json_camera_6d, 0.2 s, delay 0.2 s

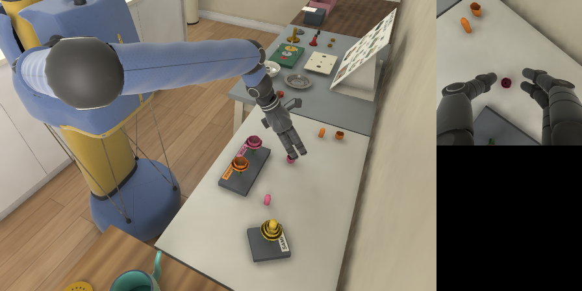R 256 2 953, 53 67 53, 8 58 -81, 49, tips 0 -36 177, 15 35 178, -15 35 178. Base. Camera 749, 0 -71 -70
{"arm": {"position": [0.256, 0.002, 0.953], "rotation": [0.845, -0.470, -0.256, 0.076, 0.579, -0.812], "gripper": 0.049, "thumb": [0.000, -0.036, 0.177], "index": [0.015, 0.035, 0.178], "middle": [-0.015, 0.035, 0.178]}, "base": [0.000, 0.000, 0.000]}

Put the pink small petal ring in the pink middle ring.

{"arm": {"position": [0.255, 0.016, 0.969], "rotation": [0.844, -0.471, -0.256, 0.077, 0.579, -0.812], "gripper": 0.038, "thumb": [0.000, -0.031, 0.177], "index": [0.015, 0.029, 0.178], "middle": [-0.015, 0.030, 0.178]}, "base": [0.000, 0.000, 0.000]}
